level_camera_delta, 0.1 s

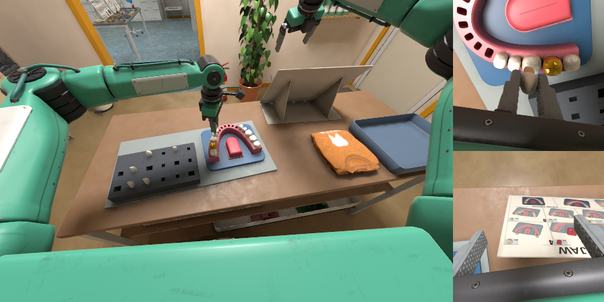R 260 205 706, 2 91 42, 95 -15 28, 110. L -47 405 442, 0 100 0, -21 0 -98, 21. Base. Camera 546, 0 78 62, 100 0 0

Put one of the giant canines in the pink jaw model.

R500500500 L540502537501518499479 B500500500
